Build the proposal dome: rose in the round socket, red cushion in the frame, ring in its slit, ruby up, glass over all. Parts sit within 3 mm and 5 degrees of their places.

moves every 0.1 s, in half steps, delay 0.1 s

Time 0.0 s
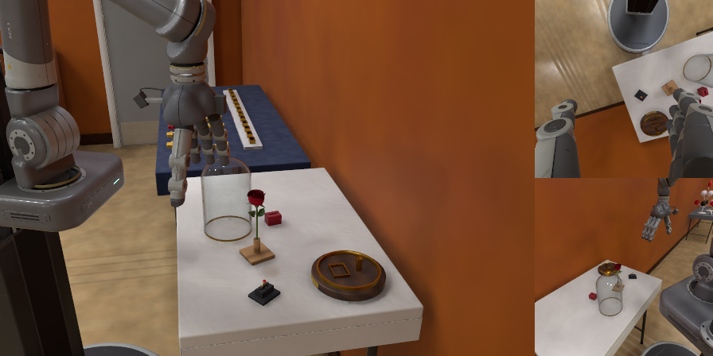C526 R467595457500600500520500598152t500408676i530590678m500590678r470590678e383497501

hold
R499490508
R500474522
R502472548
R506486574500502500500
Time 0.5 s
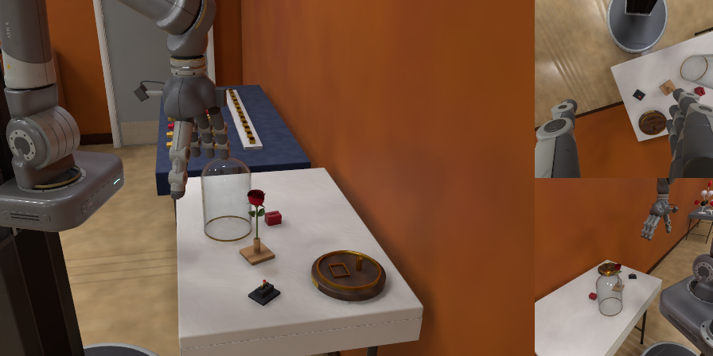C526 R467591462500600500520500598152t500408676i530590678m500590678r470590678e380497502

R508502594
R507510602500502500500
R505512605
R505514605502502500500
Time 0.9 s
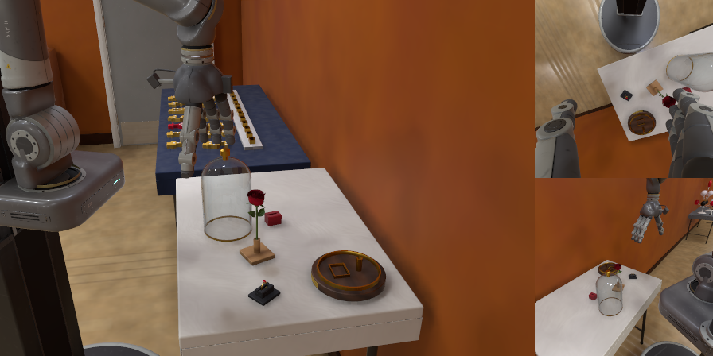C526 R469592484500600499521501598152t500408676i530590678m500590678r470590678e376497505

R505518605502502500500
R505520605502502500500
R505520605502502500500
R505520605502504500500
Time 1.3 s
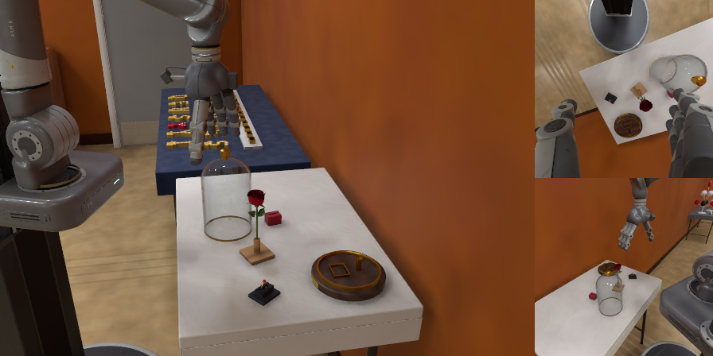C526 R470596508500600499523501597152t500408676i530590678m500590678r470590678e376497506

R505522603
R505524603502502500500
R505524601
R504524595
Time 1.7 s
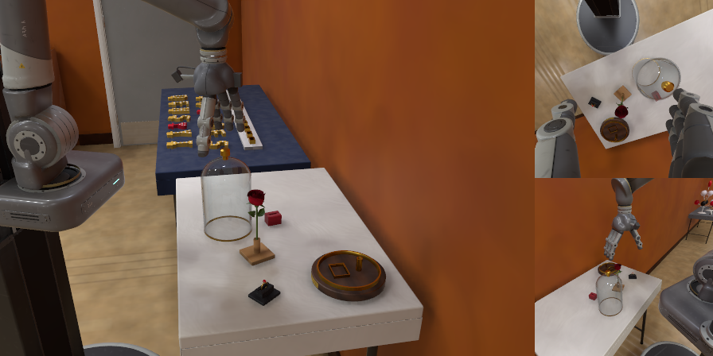C526 R471602530500600499526501597152t500408676i530590678m500590678r470590678e382497507

R504522583502502500500
R504520570
R502520559
R502520546
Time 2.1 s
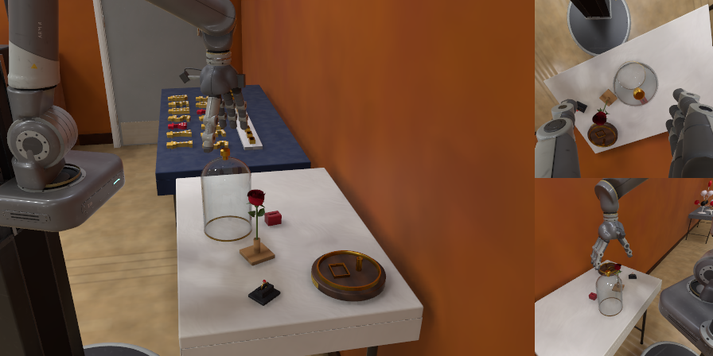C526 R472607547500600500527500596152t500408676i530590678m500590678r470590678e390498509

R501516532
R501514518
R501508508
hold
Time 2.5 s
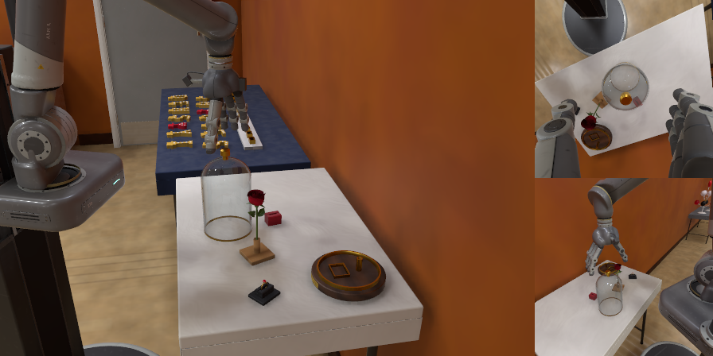C526 R472610552500600500526500596152t500408676i530590678m500590678r470590678e393499510

R500500500
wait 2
R500502500
R500520500
R500540498
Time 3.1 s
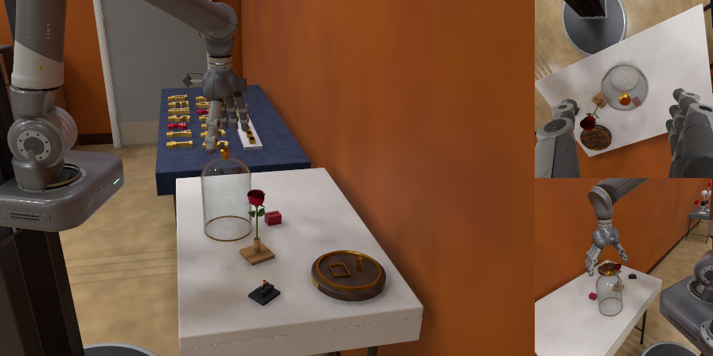C526 R472610552500600500526500596152t500408676i530590678m500590678r470590678e394499510

R500562498
R500574498
R500574500
R500568500
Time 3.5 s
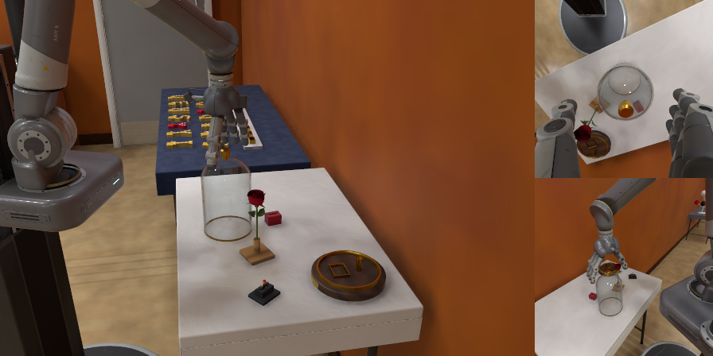C526 R472625552500600500526500596152t500408676i530590678m500590678r470590678e402501511

R498560500
R498552500
R500542498
R500534498
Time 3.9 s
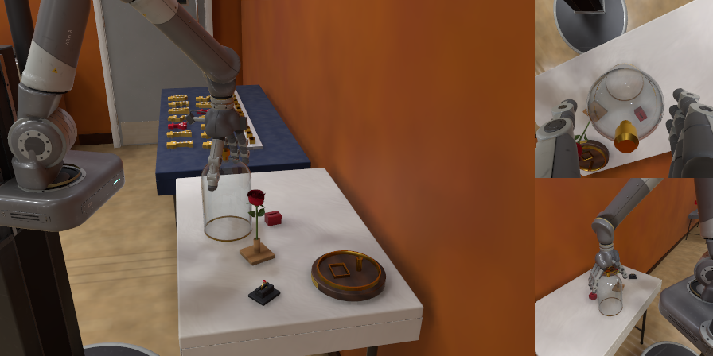C526 R472638552500600500526500596152t500408676i530590678m500590678r470590678e410503512

R500524500
R500514500
R500506500
hold
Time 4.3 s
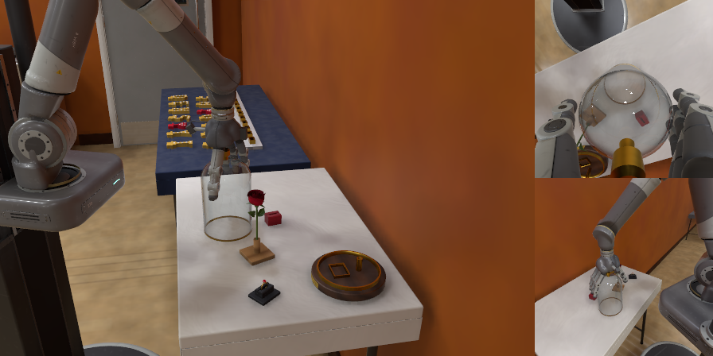C526 R472642552500600500526500596152t500408676i530590678m500590678r470590678e412504513

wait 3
Rt500505500i500495500m500495500r500495500
hold
Ri500496500m500496500r500496500
Rt500503500i500496500m500496500r500496500
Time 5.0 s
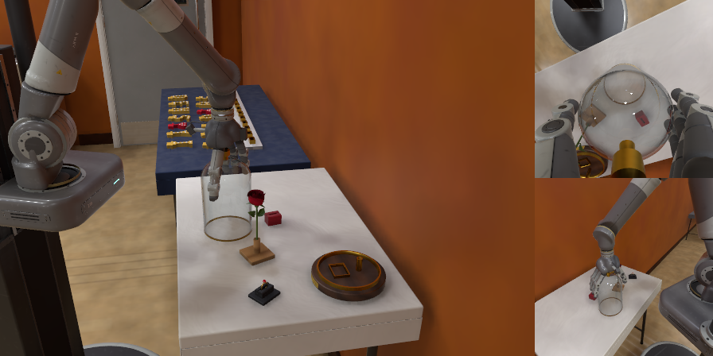C526 R472642552500600500526500596149t500413676i530585678m500585678r470585678e412504513

Rt500503500i500496500m500496500r500496500
Rt500503500i500496500m500496500r500496500
Rt500503499i500496499m500496499r500496499
Rt500503499i500496499m500501499r500496499
Rt500503500i500496500m500502500r500496500
Rt500503500i500495500r500495500
Rt500504500i500495500r500495500
Rt500504500i500495500r500499500
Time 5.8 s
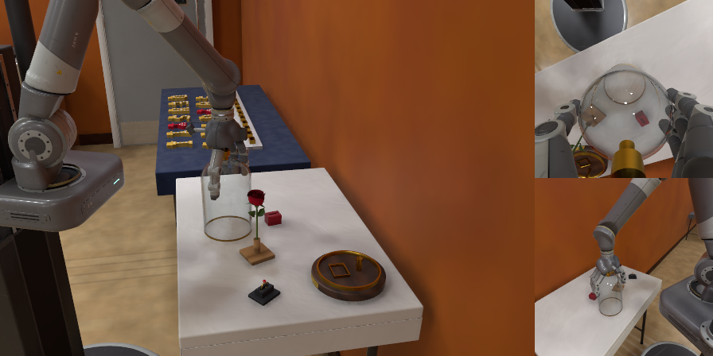C526 R472642552500600500526500596140t500419676i530575678m500583678r470575678e412504513

Rt500503500i500501500r500501500
Rt500501501i500498501m500498501r500497501
Rt500506502i500495501m500495501r500494501
Rt500512502i500491501m500493501r500491501
Rt500514502i500491501m500493501r500491501
Rt500514502i500491501m500494501r500491501
R500496498i500491501r500491501
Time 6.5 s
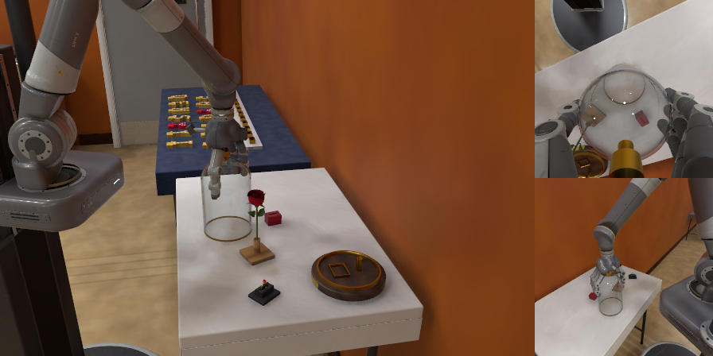C526 R472642552500600500526500596133t500423677i530572678m500579679r470573678e412504513

R500490500
R500484500
R500480500
R500484500
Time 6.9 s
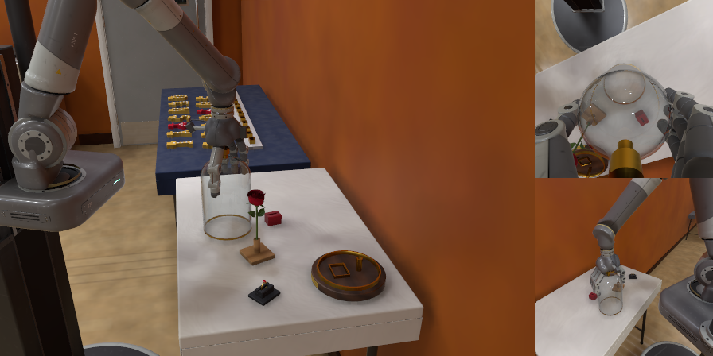C526 R472640552500600500526500596133t500423677i530572678m500579679r470573678e411504512

R500488500
hold
hold
hold
hold
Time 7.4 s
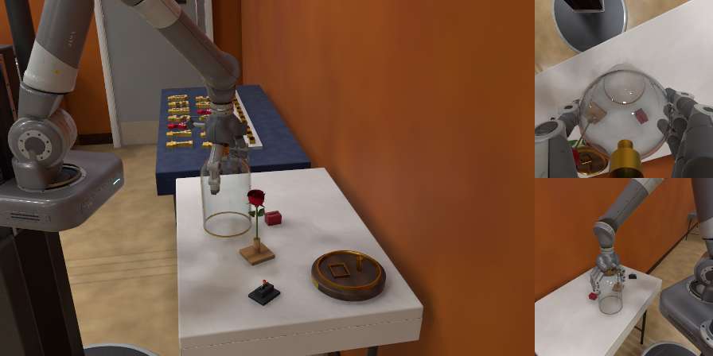C526 R472639552500600500526500596133t500423677i530572678m500579679r470573678e410503512

R491496508
R478496516
R465494522
R460492527
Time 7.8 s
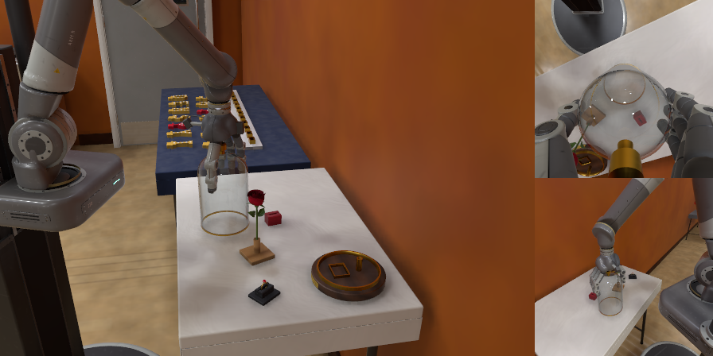C526 R468638555500600500527500596133t500423677i530572678m500579679r470573678e407503513

R460492527
R464496524500502500500
R473502519
R480508515
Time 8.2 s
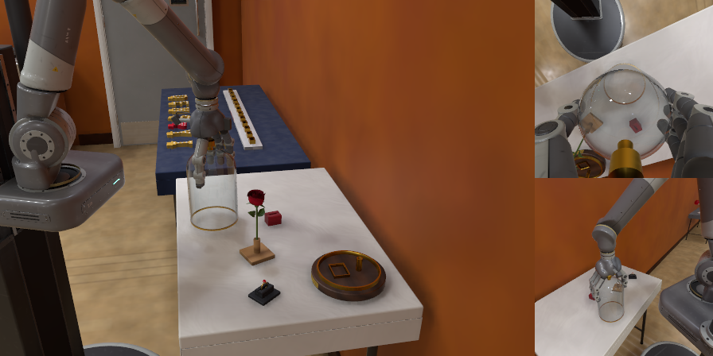C526 R461638560501600500527500596133t500423677i530572678m500579679r470573678e404502514

R487514508
R494516503
R500512500
R502506500
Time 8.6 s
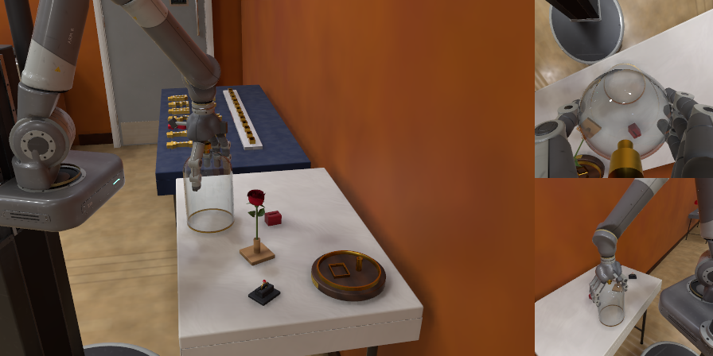C526 R458642561500600500527500596133t500423677i530572678m500579679r470573678e406502515

R500502500
hold
R500498498
hold
R500500498t500510501i500493501m500495501r500493501
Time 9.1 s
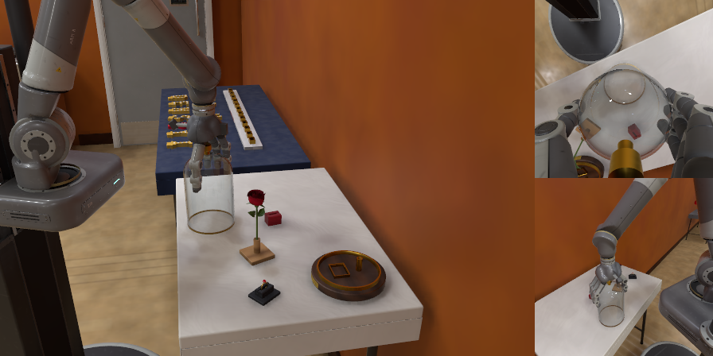C526 R459642561500600500527500596133t500423677i530572678m500579679r470573678e406502515

Rt500503500i500498500m500498500r500498500
Rt500499500i500501500m500501500r500501500
R500496500t500498500i500502500m500502500r500502500
R500494500t500497500i500503500m500504500r500503500
R500486500t500496500i500504500m500504500r500504500
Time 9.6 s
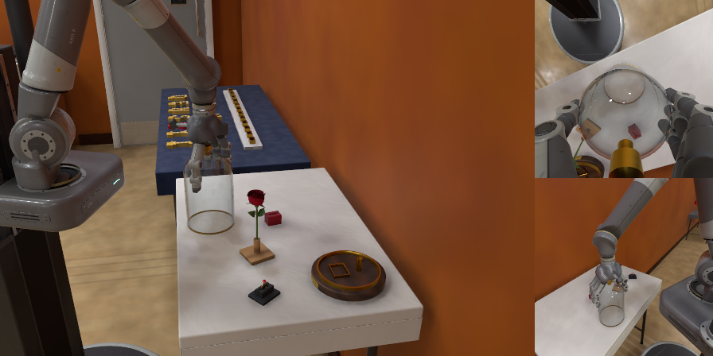C526 R459642561500600500527500596139t500420676i530574678m500582678r470576678e406502515

R500476500t500490500i500513500m500507500r500512500
R498460500t500489500i500509501m500507500r500508501
R498446500i500507501r500507501
R498432500t500496500i500506500r500505500
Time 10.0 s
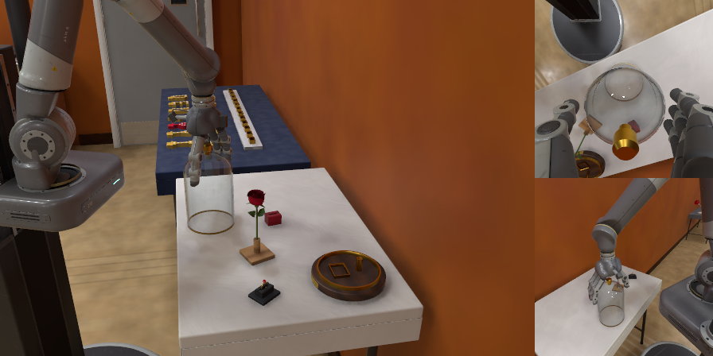C526 R458633561501600500527499596152t500409676i530586679m500591678r470587678e399500514

R500424500
R502428500
R500438500
R500450500
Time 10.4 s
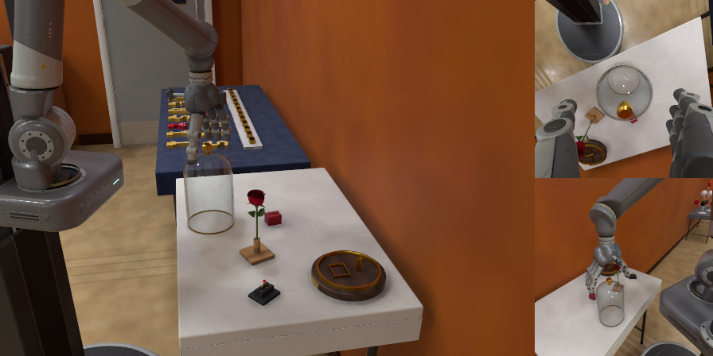C526 R458619561501600501527499596152t500407676i530591678m500591678r470591678e391498512

R500464500
R500482500
hold
hold
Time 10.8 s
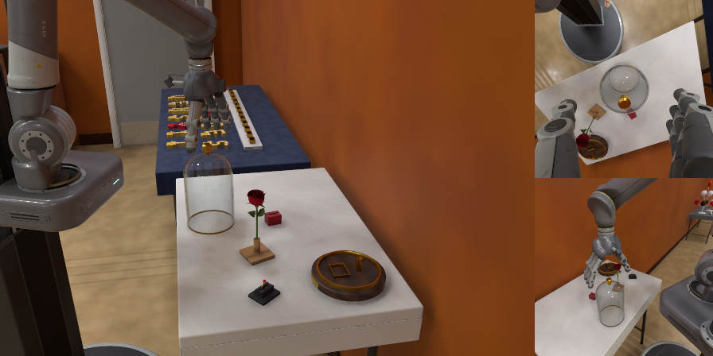C526 R458613561500600500527500596152t500407676i530591678m500591678r470591678e386498511

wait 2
Ri500501499r500502499
Ri500510495r500511495
Ri500519490r500517491
Ri500523487r500527484
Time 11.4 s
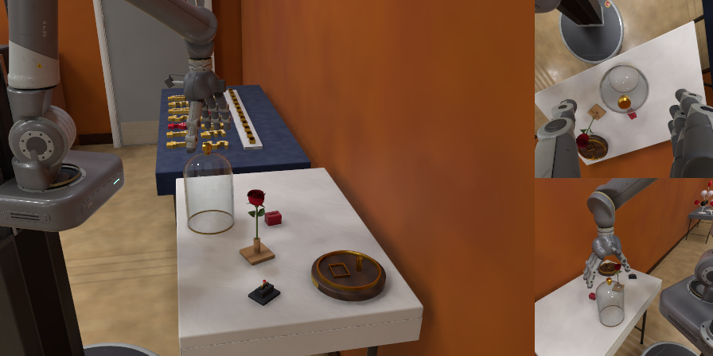C526 R458613561500600500527500596152t500407676i530596676m500591678r470597675e387498511

Ri500520487r500520487
Ri500515488r500515488
Ri500510492r500508493
Ri500506495
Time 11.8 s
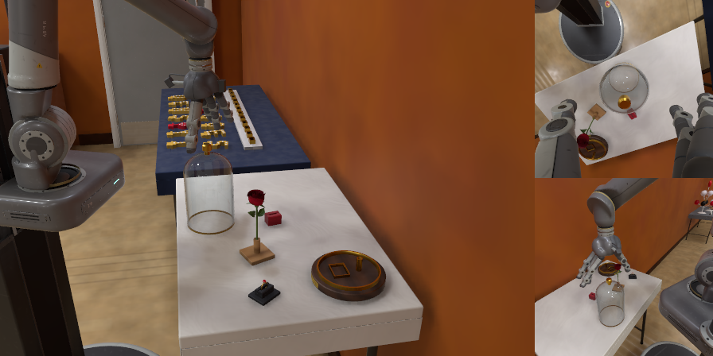C526 R458613561500600500527500596152t500407676i530622659m500591678r470622659e387498511

hold
hold
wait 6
Re507500493
hold
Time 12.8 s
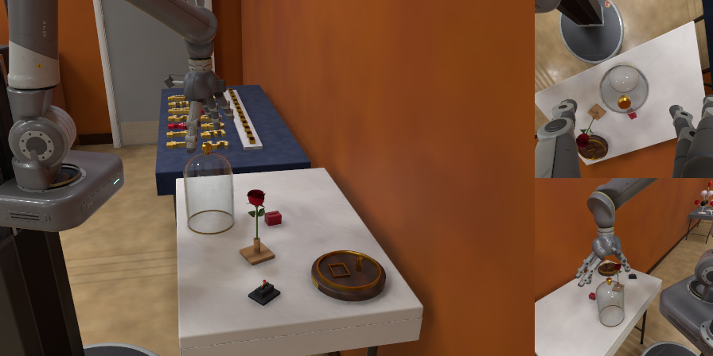C526 R458613561500600500527500596152t500407676i530624657m500591678r470625657e387498511

hold
hold
hold
Re505502493
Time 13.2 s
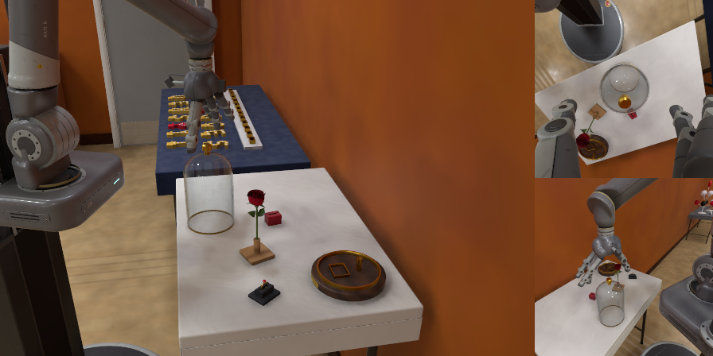C526 R458613561500600500527500596152t500407676i530624657m500591678r470625657e387498510

hold
hold
Re507500491
hold
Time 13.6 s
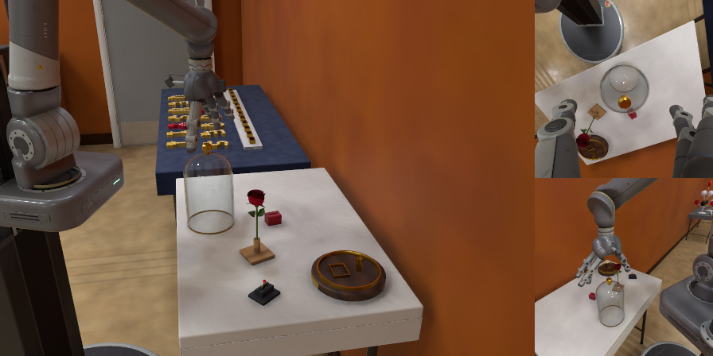C526 R458613561500600500527500596152t500407676i530624657m500591678r470625657e388498508

R502500498e508500488
Re510500486
hold
Re513502484
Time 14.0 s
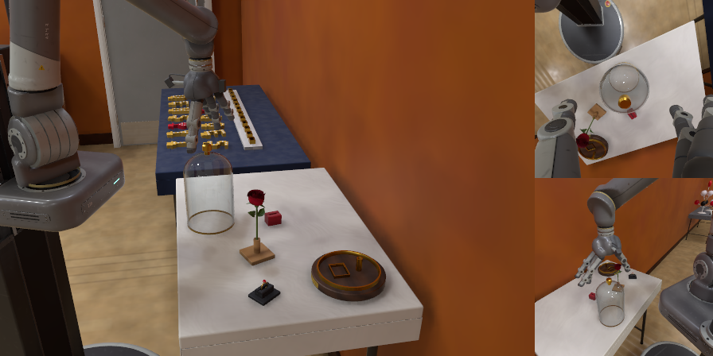C526 R459613561500600500527500596152t500407676i530624657m500591678r470625657e390498506

Re518504477
Re520504474
Re524506472
Re525506469
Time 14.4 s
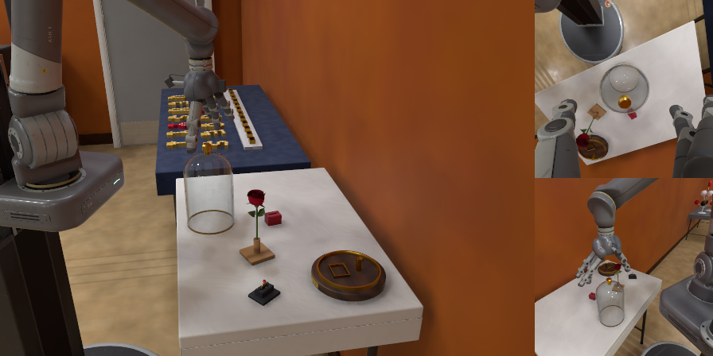C526 R458613561500600500527500596152t500407676i530624657m500591678r470625657e393499502

Re529508467
R505492495500498498500t500507500m500492500e515506471
R511476484499492494500t500512500m500488500e488500480
R521468468498484490500m500489499e482500466
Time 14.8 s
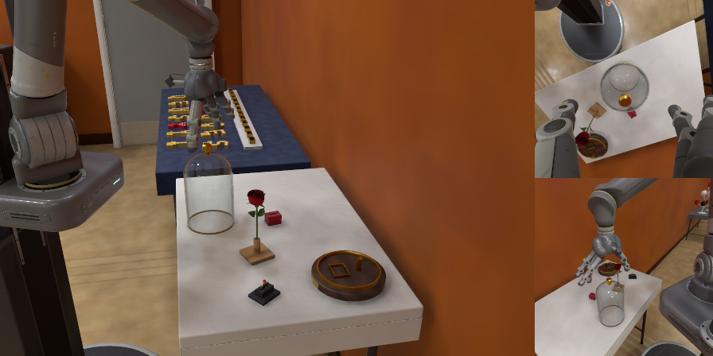C526 R459612560501600500526500597150t500412677i530624657m500585679r470625657e398500495

R532474450498476486500t500509499m500490499e494508442
R541482440499472482500t500507499m500489500
R540488438499470480500t500507499m500488500
R535492443499468480500t500507500m500488500
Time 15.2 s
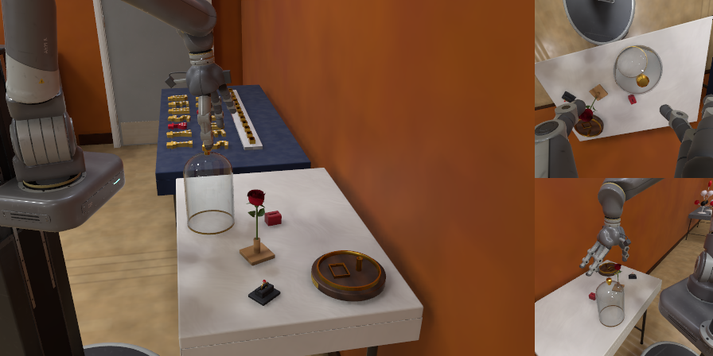C526 R468606548515599501504498600121t500424676i530624657m500569678r470625657e395503479

R533496446501468480500t500507500m500488500
R533498446503468479500t500508500m500488500
R532502446503468479500t500508500m500488500
R528506449505468481500t500509500m500488500
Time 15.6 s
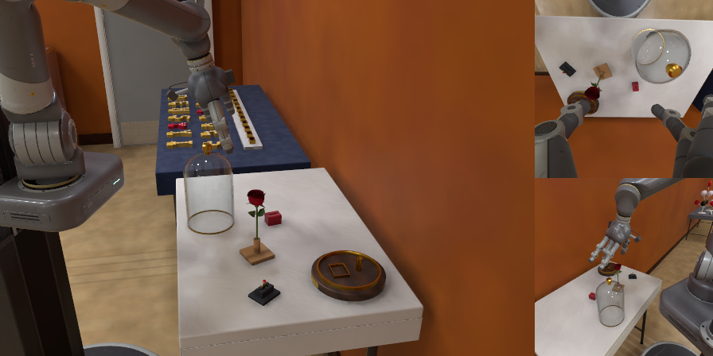C526 R476605536529595509478498598099t500432676i530624657m500554678r470625657e392509461

R528508449507470481500t500509500m500488500
R528512447507470481500t500510500m500488500
R524518447507468481500t500510500m500488500
R522524450509468482500t500510500m500488500
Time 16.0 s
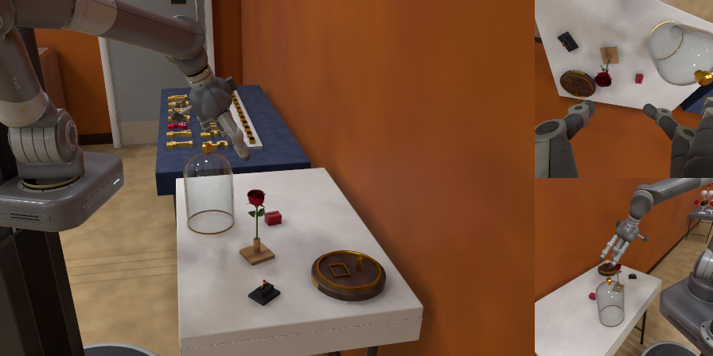C526 R482608525539589522454498589074t500442676i530624657m500540678r470625657e387521442

R520530448511470484500t500509500m500488500
R518536448513470484500t500511500m500488500
R514544449513470484500t500512500m500495500
R510554452514468486500t500512500m500495500
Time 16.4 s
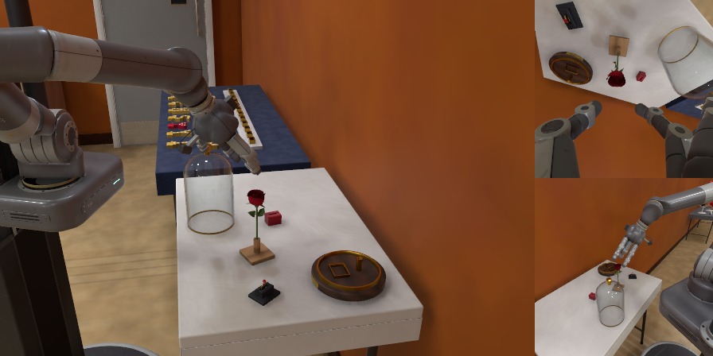C526 R486616514542581541434496575050t500454676i530624657m500527678r470625657e383542423

R507566456514468486500t500512500
R502578461514472487500t500513500m500498500
R495586468512476490500t500512500
R490588477509484494500t500503499i500499501m500495499r500499501
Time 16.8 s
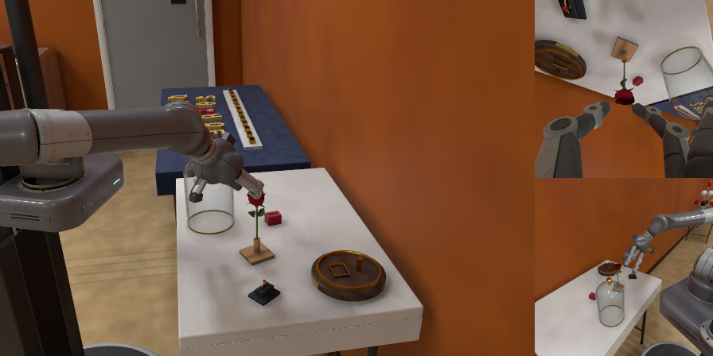C526 R487630506539573557420496560035t500466676i530624657m500525678r470625657e380564413

R490580488t500503500i500501500m500499500r500500501
R491568495498498500500t500504499i500499500m500496499
R492554501t500509498i500496503m500491497r500495504
R497542505t500503500i500501499m500502500r500499500
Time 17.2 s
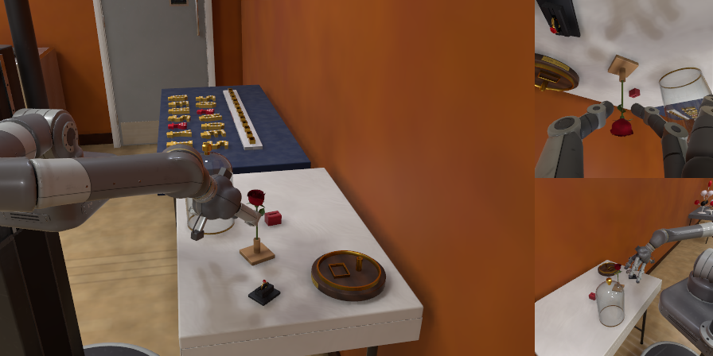C526 R484648504537570561416496555023t500473675i530620661m500520677r470623659e378579409

R501526506m500505501r500503497
R503514506i500508493r500505496
R500506502i500504496r500505496
Ri500502498r500504496
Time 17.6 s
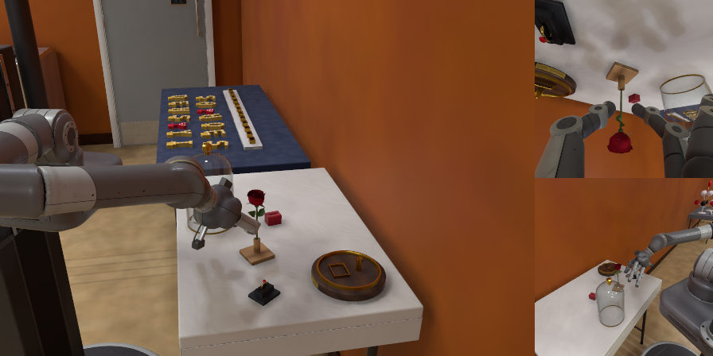C526 R485652505537571561417496555027t500474676i530625657m500524678r470623659e380580409

Rr500502498
Rr500503498
Rr500504496
Rr500502498
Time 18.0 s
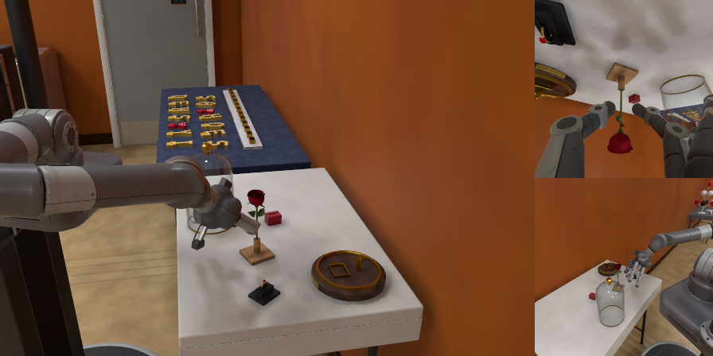C526 R485652505537571560417496555027t500474676i530625657m500524678r470623658e380579409

hold
hold
R510506512t500501500
R518512525t500504499i500498502m500495499r500498502e535504500
R524516535500502500500t500503500i500499500m500497500r500499500
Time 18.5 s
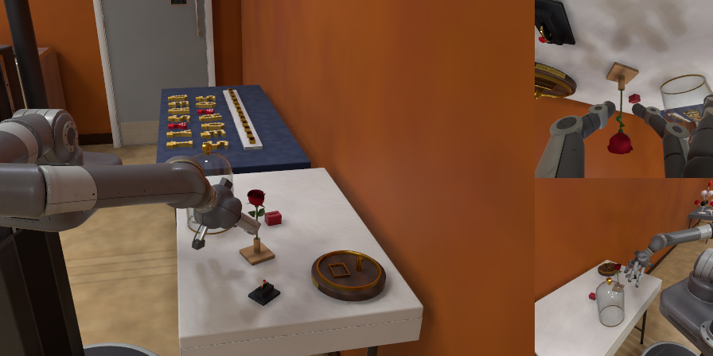C526 R485652506537571560417496555027t500474676i530625657m500524678r470625657e382579409

R527516538t500503499i500499501m500496499r500499501
R524514535t500508498i500495504m500489497r500495504
R519512527t500502500i500501500m500498500r500501499
R511508518t500506499i500496503m500492498r500497503
